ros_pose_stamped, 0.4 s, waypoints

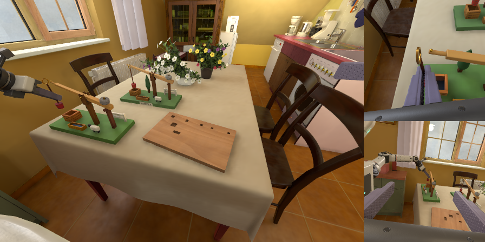R 375 -113 355, -1 100 -7, 100 1 -1, 128. L 438 767 135, 68 20 -71, 29 -96 0, 4. Base. Camera 150 35 419, 73 32 -60, 40 -92 0
right_pose: {position: {x: 0.3747, y: -0.1130, z: 0.3553}, orientation: {x: -0.515, y: -0.519, z: -0.477, w: 0.487}}
right_gripper: {position: 0.1280}
left_pose: {position: {x: 0.4375, y: 0.7666, z: 0.1353}, orientation: {x: -0.915, y: -0.134, z: -0.378, w: 0.055}}
left_gripper: {position: 0.0040}
base: {forward: 0.0000, left: 0.0000, turn_left: 0.000}

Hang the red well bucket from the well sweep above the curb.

right_pose: {position: {x: 0.3745, y: -0.1131, z: 0.3555}, orientation: {x: -0.515, y: -0.519, z: -0.477, w: 0.487}}
left_pose: {position: {x: 0.4476, y: 0.7657, z: 0.1349}, orientation: {x: -0.914, y: -0.134, z: -0.380, w: 0.056}}
left_gripper: {position: 0.0000}
base: {forward: -0.0005, left: 0.0000, turn_left: 0.000}
